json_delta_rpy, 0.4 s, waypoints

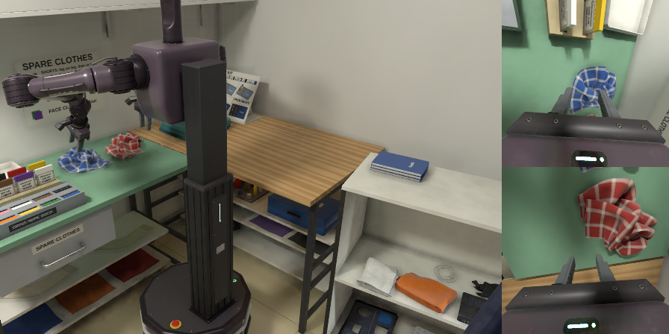R 478 -140 943, 11 0 -99, 99 1 11, 40. L 463 231 961, 47 0 -88, 88 0 47, 50. Base. Camera -1167 997 1661, 58 -69 -43, -76 -65 2

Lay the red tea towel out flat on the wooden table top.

{"right": {"position": {"x": 24.4, "y": 36.6, "z": -108.0}, "rotation": {"roll": -0.2, "pitch": 5.2, "yaw": -1.6}}, "left": {"position": {"x": 0.2, "y": 0.4, "z": -0.1}}, "base": {"forward": 0.1, "left": 0.0, "turn_left": 0.0}}
